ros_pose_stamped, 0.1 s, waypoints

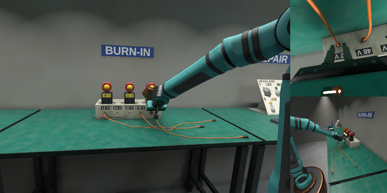R 678 331 855, 77 11 -63, -14 99 0, 25. Camera -256 401 1132, 98 -2 -19, -1 -100 3
pose: {position: {x: 0.6775, y: 0.3307, z: 0.8548}, orientation: {x: -0.064, y: 0.901, z: 0.030, w: 0.428}}
gripper: {position: 0.0249}

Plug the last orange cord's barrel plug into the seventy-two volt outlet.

pose: {position: {x: 0.6773, y: 0.3310, z: 0.8546}, orientation: {x: -0.068, y: 0.902, z: 0.029, w: 0.426}}
gripper: {position: 0.0280}
